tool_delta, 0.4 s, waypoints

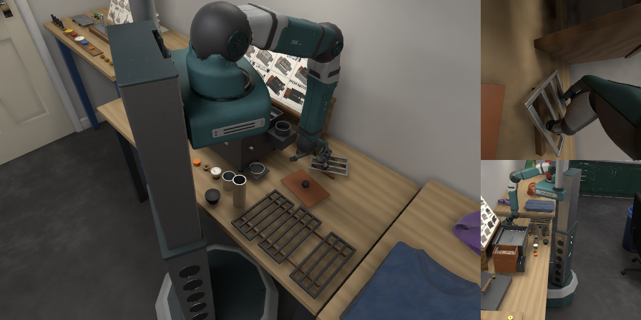R 361 895 890, 53 83 -15, 27 0 96, 27, tips 15 18 125, 15 76 125, 6 43 74. Base. Camera 1658, 1 70 71, 100 -1 0

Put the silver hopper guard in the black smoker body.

R500500500500500500478t503529493i504472493m500500497 B500500500
